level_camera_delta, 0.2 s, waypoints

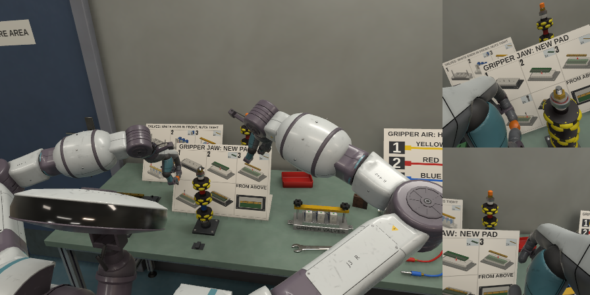R 89 494 995, -29 93 22, 61 0 79, 27, tips 24 25 134, 25 91 135, 9 54 93. L -206 583 1016, 21 98 -3, -14 0 -99, 4, tips 24 -40 132, 27 -72 135, 9 -56 78. Base. Camera 798, -3 41 91, 100 6 0

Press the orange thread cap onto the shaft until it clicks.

R500500499500500500500t500500500i500500501m500500500 L558437488500500500496t501496499i501505498m500501500 B500501499
